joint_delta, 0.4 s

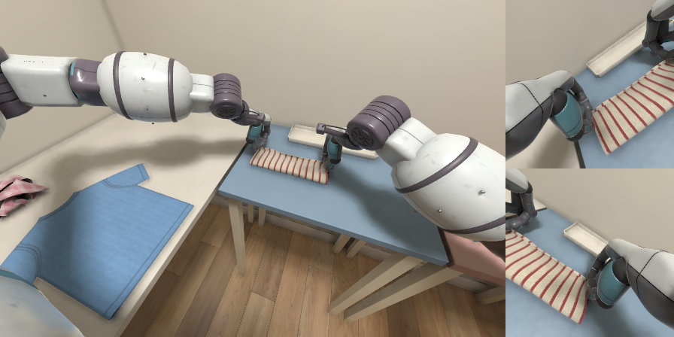R joints 98 30 -62 109 41 -85 57, 767 25 24, -1 9 -100, 98 20 1, 0, tips 22 50 133, 28 63 135, 9 56 79. L joints -45 117 72 116 59 -53 62, 753 253 22, 0 -8 -100, -100 8 -1, 0, tips 23 -48 134, 28 -63 135, 9 -56 79. Torso joints 287. Base. Camera 249 36 440, 65 32 -69, 44 -90 0

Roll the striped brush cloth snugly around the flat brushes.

R505490502471502511484500t505518489i504483488m500499500 L502515497472513510486500t504482489i504516489m500500500
